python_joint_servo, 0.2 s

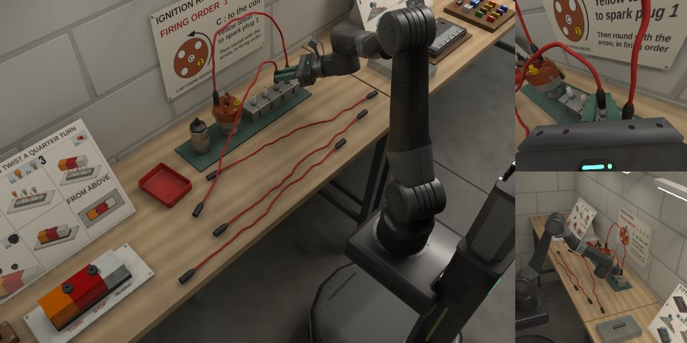R joints 25 34 85 83 54 -111, 645 -88 112, 77 53 -37, 57 -82 0, 15. Torso joints 385. Base. Camera -219 813 1118, 47 -43 -77, -70 -72 -3
arm.servo_j([0.443, 0.598, 1.475, 1.450, 0.944, -1.935])
arm.gripper.move(0.015)
torso.move(0.385)
base.move(0.000, 0.000, 0.000)

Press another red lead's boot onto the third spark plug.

arm.servo_j([0.446, 0.625, 1.487, 1.465, 0.940, -1.973])
arm.gripper.move(0.000)
